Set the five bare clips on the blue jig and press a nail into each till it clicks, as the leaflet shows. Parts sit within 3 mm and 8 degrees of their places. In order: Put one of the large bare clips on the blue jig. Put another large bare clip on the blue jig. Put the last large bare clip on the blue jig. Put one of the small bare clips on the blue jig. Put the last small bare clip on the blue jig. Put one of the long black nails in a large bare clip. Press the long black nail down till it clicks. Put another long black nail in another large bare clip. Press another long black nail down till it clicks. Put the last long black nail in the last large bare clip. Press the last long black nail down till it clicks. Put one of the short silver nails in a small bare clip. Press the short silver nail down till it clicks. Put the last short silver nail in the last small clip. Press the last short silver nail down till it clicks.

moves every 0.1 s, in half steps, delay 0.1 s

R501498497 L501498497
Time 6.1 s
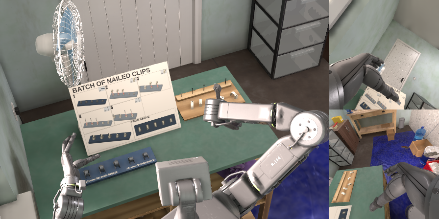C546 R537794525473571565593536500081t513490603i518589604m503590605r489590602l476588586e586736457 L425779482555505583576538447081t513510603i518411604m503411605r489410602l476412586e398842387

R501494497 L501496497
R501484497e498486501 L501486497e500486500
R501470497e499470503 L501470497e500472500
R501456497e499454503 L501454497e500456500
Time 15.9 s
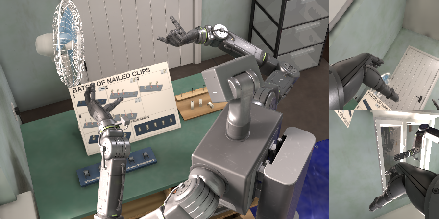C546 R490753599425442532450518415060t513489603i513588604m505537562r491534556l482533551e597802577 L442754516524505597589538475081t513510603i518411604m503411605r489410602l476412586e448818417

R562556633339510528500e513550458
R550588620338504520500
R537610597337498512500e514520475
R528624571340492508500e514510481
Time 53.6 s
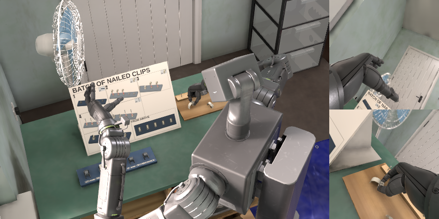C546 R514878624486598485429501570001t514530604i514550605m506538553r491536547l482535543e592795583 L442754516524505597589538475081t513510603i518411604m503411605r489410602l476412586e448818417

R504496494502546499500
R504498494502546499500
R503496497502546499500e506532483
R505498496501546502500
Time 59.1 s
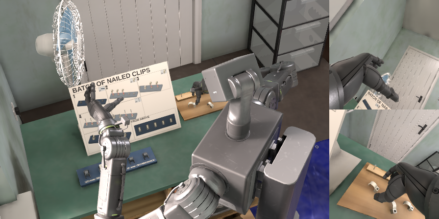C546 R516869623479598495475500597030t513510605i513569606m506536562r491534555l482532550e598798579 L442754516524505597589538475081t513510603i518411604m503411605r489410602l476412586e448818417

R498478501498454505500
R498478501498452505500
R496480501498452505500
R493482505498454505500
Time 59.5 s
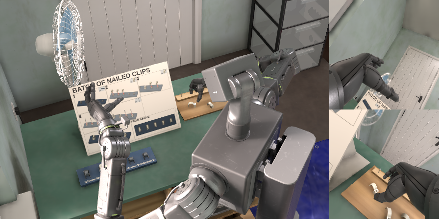C546 R516866623479597487449501586030t513510605i513569606m506536562r491534555l482532550e598787583 L442754516524505597589538475081t513510603i518411604m503411605r489410602l476412586e448818417

R490488508498456505500
R488496507495456504500
R489506504495454504500
R489512500495452504500
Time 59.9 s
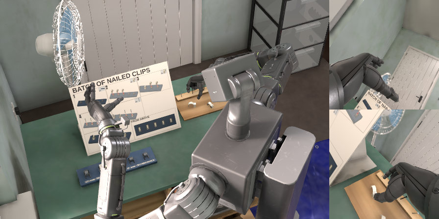C546 R514864624482596480427500569030t513510605i513569606m506536562r491534555l482532550e596785585 L442754516524505597589538475081t513510603i518411604m503411605r489410602l476412586e448818417

R493514499495452504500
R494516496495452504500
R496518495495452504500
R497520497497452503500
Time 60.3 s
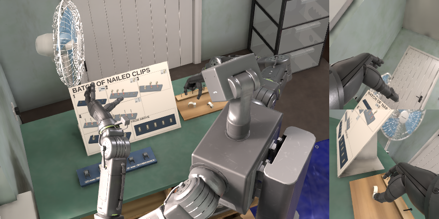C546 R513867625486595472411501545030t513510605i513569606m506536562r491534555l482532550e592797583 L442754516524505597589538475081t513510603i518411604m503411605r489410602l476412586e448817417

R497520497496454501500
R499520496496456501500
R499520496496462500500
R499520496497468499500
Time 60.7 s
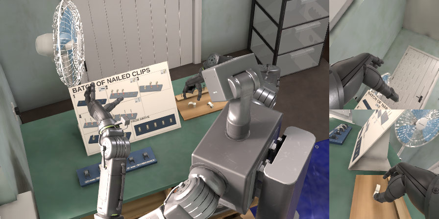C546 R513871624494594466402500518030t513510605i513569606m506536562r491534555l482532550e582806582 L442754516524505597589538475081t513510603i518411604m503411605r489410602l476412586e448817417

R498524494499480498500
R500530494
R502528495
R502522495500500500500
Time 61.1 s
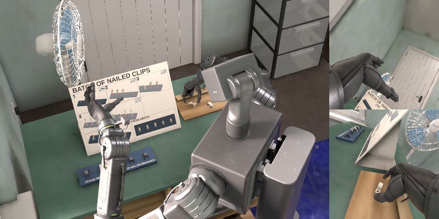C546 R512876624499593464400500504030t513510605i513569606m506536562r491534555l482532550e573810582 L442755516524505597589538475081t513510603i518411604m503411605r489410602l476412586e448818417

R501512497
hold
hold
hold
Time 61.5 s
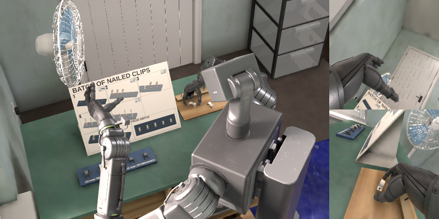C546 R513879624499593464400500503030t513510605i513569606m506536562r491534555l482532550e570811582 L442754516524505597589538475081t513510603i518411604m503411605r489410602l476412586e448818417

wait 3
Rt500506500i500496500
R499500496
Ri500495500
Rt500504500i500494500
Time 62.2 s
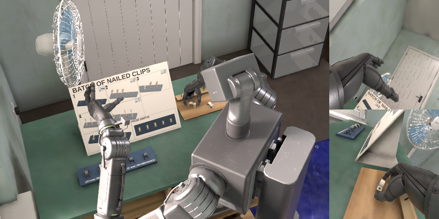C546 R513879624499593464400500504025t513513605i513566606m506536562r491534555l482532550e570811582 L442754516524505597589538475081t513510603i518411604m503411605r489410602l476412586e448818417

Rt500504500i500494500
Rt500504500i500494500
Rt500502499i500497499
Rt500506499i500493498m500500499r500500499l500501499
Rt500511498i501489497m500500497r500500497l501500498
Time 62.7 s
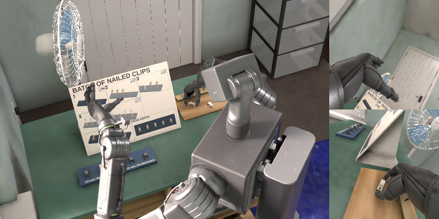C546 R512879624499593464400500504020t513516605i513561606m506536562r491534555l482532550e570812582 L442754516524505597589538475081t513510603i518411604m503411605r489410602l476412586e448818417

hold
Rt501512498m500500497l501501498
Ri501489498m500500497r500500498l501500498
Rr500500498
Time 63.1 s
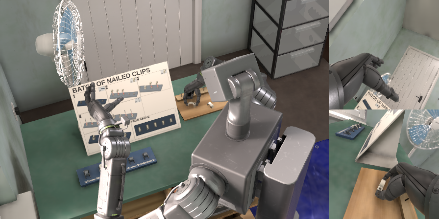C546 R512879624499593464400500504018t513517605i513560605m506536559r491534553l482533548e570812582 L442754516524505597589538475081t513510603i518411604m503411605r489410602l476412586e448818417

Rm500500497r500500498l500500498
hold
Rm500500497r500500498l500500498
hold
R501496497
R501488497t500511498m500501499r500501498l500501499
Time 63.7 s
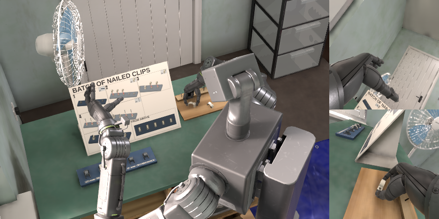C546 R512879624499593464400500504018t513517605i512560605m506536554r492534550l482533545e570812582 L442754516524505597589538475081t513510603i518411604m503411605r489410602l476412586e448818417

R501476497
R501454497500502500500
R501432493500506500500
R508418471501512502500
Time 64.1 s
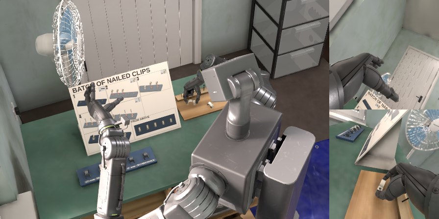C546 R512874624499593464400500504019t512517605i512560605m506537553r492535548l482534544e573810582 L442754516525505597589538475081t513510603i518411604m503411605r489410602l476412586e448818417

R513416441501518502500m500501499r500501499l500501499e614422504
R516434405500522500500
R514458380498522501500
R498482365496524501500
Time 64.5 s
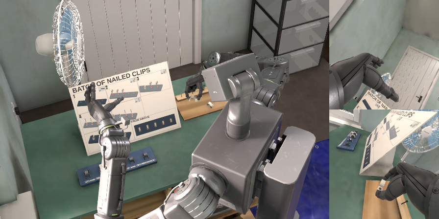C546 R514861614495594466401500516019t512517605i512560605m506538553r492536547l482535543e591798583 L442754516525505597589538475081t513510603i518411604m503411605r489410602l476412586e448817417

R479496366496524501500
R455500378496526500500
R437500392496524501500
R418496402499526503500
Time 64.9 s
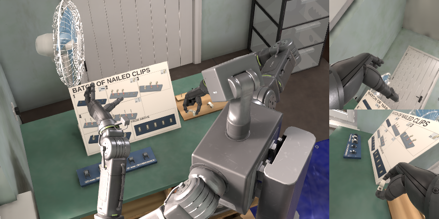C546 R510861592491594466405502530019t512517605i512560605m506538552r492536547l482535543e597779585 L442755516524505597589538476081t513510603i518411604m503411605r489410602l476412586e448818417

R405496409499528503500
R396496419501530502500
R389496428501532504500
R386496431503532503500
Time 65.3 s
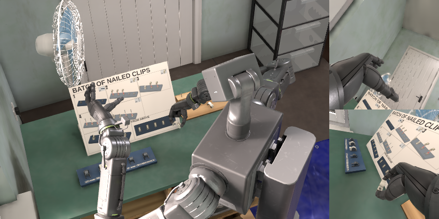C546 R493861576485593467411501545019t512517605i512560605m506538552r492536547l482535543e595798581 L442754516524505597589538475081t513510603i518411604m503411605r489410602l476412586e448817417

R385496434503532501500
R385498434500532500500
R384498437500530500500e374592445
R384498437501530502500e367572443
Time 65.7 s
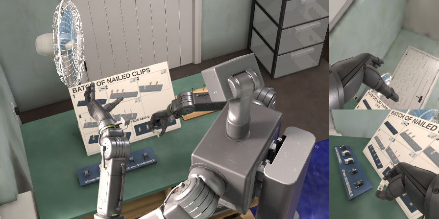C546 R472860565478593471421501561019t512517605i512560605m506538552r492536547l482535543e579823571 L442754516524505597589538476081t513510603i518411604m503411605r489410602l476412586e448817417

R382498437503530501500e365556438
R384500437502530499500
R384500437502528499500
R386502436500528500500
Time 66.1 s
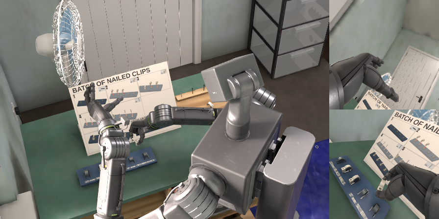C546 R451860554473593476433500575019t512517605i512560605m506538552r492536547l482535543e555834560 L442754516524505597589538476081t513510603i518411604m503411605r489410602l476412586e448818417

R386502436500528500500
R384502437502528499500
R385502438502526499500
R387504438503524501500e380458425
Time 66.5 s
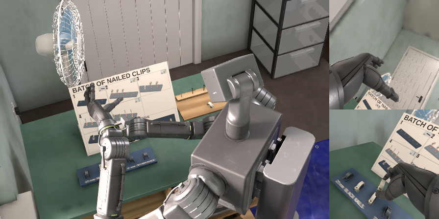C546 R430860544470593481447501585019t512517605i512560605m506538552r492536547l482535543e532836546 L442754516524505597589538476081t513510603i518411604m503411605r489410602l476412586e448818417

R389510437500524500500e380436438
R398522444500520500500e387422450
R412534453500518500500e399416452
R446546472501514502500e429434462
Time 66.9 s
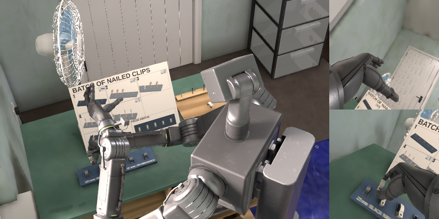C546 R410862533468593485459501591019t512517605i512560605m506538552r492536547l482535543e511826534 L442754515524505597589538476081t513510603i518411604m503411605r489410602l476412586e448818417

R477552490e458458476
R498546501500504500500e480478487
R504534505e489488494
R506520504e492492497
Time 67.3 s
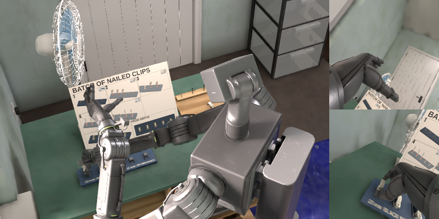C546 R404870530466593487464500593019t512517605i512560605m506538552r492536547l482535543e502817529 L442754515524505597589538476081t513510603i518411604m503411605r489410602l476412586e448818417

hold
hold
hold
hold
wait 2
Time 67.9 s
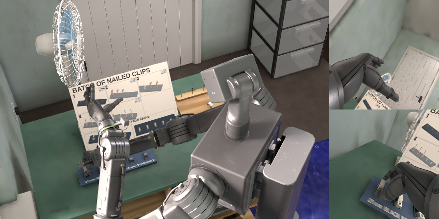C546 R404872530467593487464500593019t512517605i512560605m506538552r492536547l482535543e501816529 L442754515524505597589538476081t513510603i518411604m503411605r489410602l476412586e448818417

hold
hold
R505498502
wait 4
R503500501
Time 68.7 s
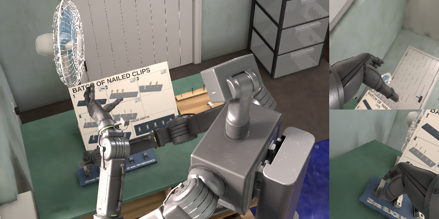C546 R405872531467593487464500593019t512517605i512560605m506538552r492536547l482535543e501816529 L442754515524505597589538476081t513510603i518411604m503411605r489410602l476412586e448818417

R504502500500498500500
R504506500e496494501
R504508500e494492502
R503510501e492490501
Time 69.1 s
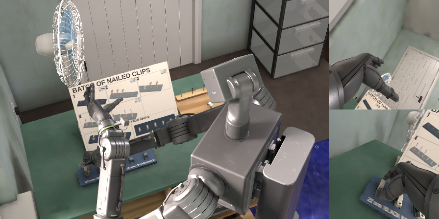C546 R405873531467593487463500593019t512517605i512560605m506538552r492536547l482535543e501816529 L442754515524505597589538476081t513510603i518411604m503411605r489410602l476412586e448818417

R503510501e493492499
R504510500e492492497
R504510500e493490494
R504508500e494492496
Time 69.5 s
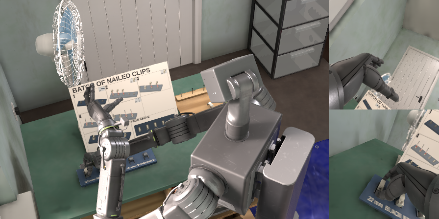C546 R405876531467593487463500593019t512517605i512560605m506538552r492536547l482535543e500815529 L442754515524505597589538476081t513510603i518411604m503411605r489410602l476412586e448818417

R503508501e493492494
R503506501
hold
hold
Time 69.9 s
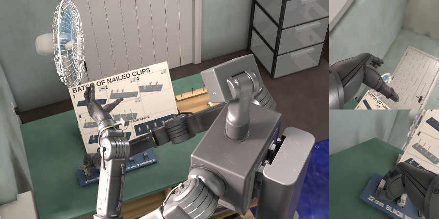C546 R405877531467593487463500593019t512517605i512559605m506538552r492536547l482535543e500814529 L442754515524505597589538476081t513510603i518411604m503411605r489410602l476412586e448818417

hold
Rt500509498i502491498
R504500500t500504499i501496499
Rt500499500i500501500
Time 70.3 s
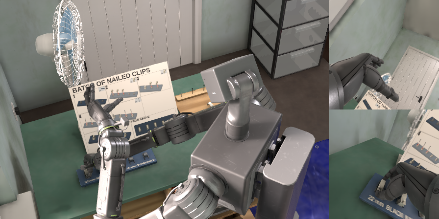C546 R405877531467593487463500593019t512517605i513559605m506538552r492536547l482535543e500814529 L442754515524505597589538476081t513510603i518411604m503411605r489410602l476412586e448818417

Rt500499500
Rt500498500i499502500
R503498501t500498500i500502500
Rt500496500i500505500
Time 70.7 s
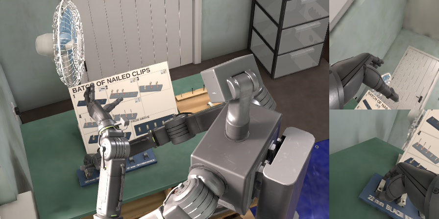C546 R405878531467593487463500593023t512515605i512562605m506538552r492536547l482535543e500814529 L442754515524505597589538476081t513510603i518411604m503411605r489410602l476412586e448818417

Rt500495500i500507500m500499504r500499504l501498502
Rm500498506r500499503l500498505
Ri500503500m500500506r500498506l500499503
Rm499500505r500499504l500500502
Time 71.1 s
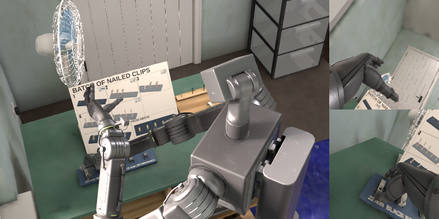C546 R405878531467593487463500593030t512510605i512568605m506537557r492535550l482533546e499814529 L442754515524505597589538476081t513510603i518411604m503411605r489410602l476412586e448818417

Rm499500504r500499504l500500501
hold
Rr500500502l500500501
Rm500500501l501500501
R504496500t500503500i500498500l501500503
R504486500t501505500i501496500e496490510
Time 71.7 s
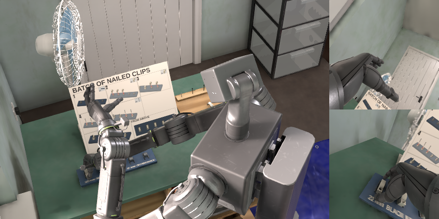C546 R405878531467593487463500593030t512510605i512568605m505537562r492534555l482533548e499814529 L442754515524505597589538476081t513510603i518411604m503411605r489410602l476412586e448818417

R504472500t500502500i500498500e496488523
R506446504t501504500i501496500e500482548
R514424507500498500500t500499500i500501500e507478571
R543422522498496501500i500501500e531488604
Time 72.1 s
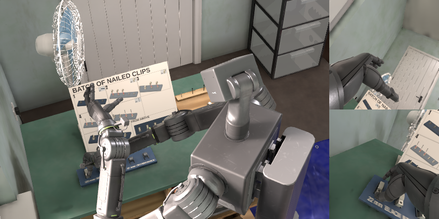C546 R405873531467593487464500593026t513513605i513566605m505537562r492534556l482533550e500813533 L442755515524505597589538476081t513510603i518411604m503411605r489410602l476412586e448818417

R576432539498494501500t500499500e558500623
R603456553499492503500e584512628
R617474561499492503500e598512620
R621490561498492501500
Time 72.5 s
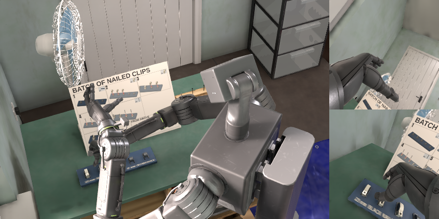C546 R418861537466593486460499592026t513513605i513566605m505537562r492534556l482533550e513813558 L442754515525505597589538475081t513510603i518411604m503411605r489410602l476412586e448818417

R623496560498492501500
R621498561498490501500
R622500563496490501500e620488579
R622500563496490501500e623478571
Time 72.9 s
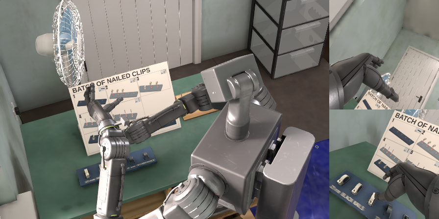C546 R436860547465592484456499590026t513513605i513566605m505537562r492534556l482533550e528814571 L442754516525505597589538475081t513510603i518411604m503411605r489410602l476412586e448818417

R622500563497492503500e627468563
R621500561499490503500e629464554
R621500561499490503500e633460542
R620498562499490503500
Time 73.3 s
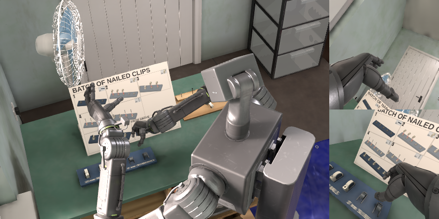C546 R457860558464591481451500587026t513513605i513566605m505537562r492534556l482533550e550809582 L442754516525505597589538475081t513510603i518411604m503411605r489410602l476412586e448818417

R618498565499490503500
R618500565498490501500
R617498567496490501500
R614498571497490503500
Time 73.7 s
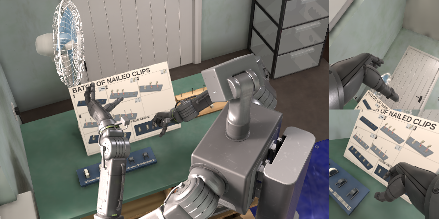C546 R478860569464591478446500584026t513513605i513566605m505537562r492534556l482533550e573799587 L442754516525505597589538475081t513510603i518411604m503411605r489410602l476412586e448818417

R613498573499490503500
R611498574499492503500
R608498577498492501500
R604498583496492501500
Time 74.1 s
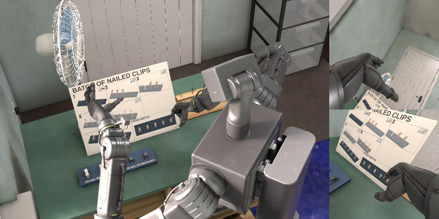C546 R498860582464590475441499581026t513513605i513566605m505537562r492534556l482533550e591783587 L442754516525505597589538475081t513510603i518411604m503411605r489410602l476412586e448818417

R598498588497490503500
R591498593499490503500
R585498595499492503500
R577502590498494501500
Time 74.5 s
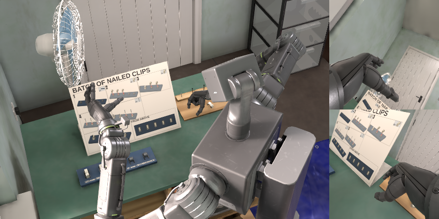C546 R515860597464589471437499578026t513513605i513566605m505537562r492534556l482533550e600771584 L442754516525505597589538475081t513510603i518411604m503411605r489410602l476412586e448818417

R568508583497494499500
R558514576498494501500
R555530577498494501500
R549546573499494503500
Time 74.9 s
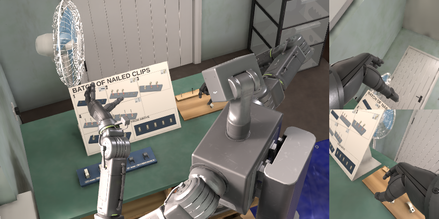C546 R528861613465588468434500575026t513513605i513566605m505537562r492534556l482533550e605773581 L442754516525505597589538475081t513510603i518411604m503411605r489410602l476412586e448817417

R532562554501494502500
R514566531e424516537
R504560509e436518528
R499550498e458526514
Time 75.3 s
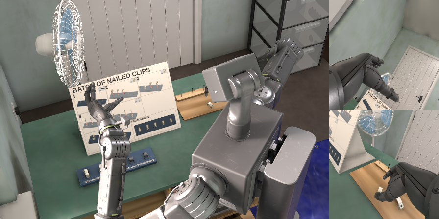C546 R534871623464587466431500572026t513513605i513566605m505537562r492534556l482533550e596777585 L442754516524505597589538475081t513510603i518411604m503411605r489410602l476412586e448818417

R500534494e478522504
R502522495e488520503
R500512496
hold
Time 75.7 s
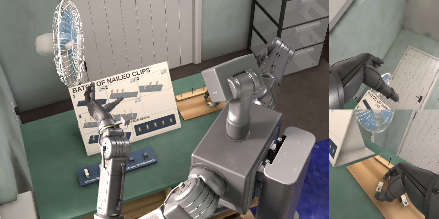C546 R534878624465587466431500572026t513513605i513566605m505537562r492534556l482533550e591781587 L442754516524505597589538475081t513510603i518411604m503411605r489410602l476412586e448817417

hold
hold
hold
hold
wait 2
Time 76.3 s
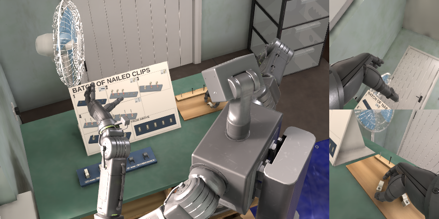C546 R534879623465587467431500573026t513513605i513566605m505537562r492534556l482533550e591781587 L442754516524505597589538475081t513510603i518411604m503411605r489410602l476412586e448818417

hold
R500496496
R498496494
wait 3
R501500497500498500500t500504500i500497500
R499502498t500505500i500495500
